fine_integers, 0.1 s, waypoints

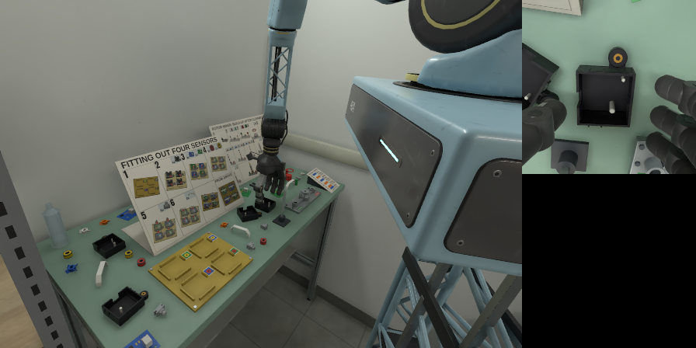R 344 -543 66, -1 0 -100, -37 -93 0, 78, tips 0 -52 176, 30 49 178, 0 49 178, -30 49 178. Base. Camera 250 362 584, 12 -89 -43, -98 -17 8
34385,-54258,6608,-30849,5906,114,7770,0,-5178,17582,3034,4920,17778,0,4921,17778,-3034,4921,17778,0,0,0

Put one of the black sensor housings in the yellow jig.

34529,-54111,4484,-30876,5844,100,7757,0,-5177,17587,3034,4873,17799,0,4873,17799,-3034,4873,17799,-53,0,-3
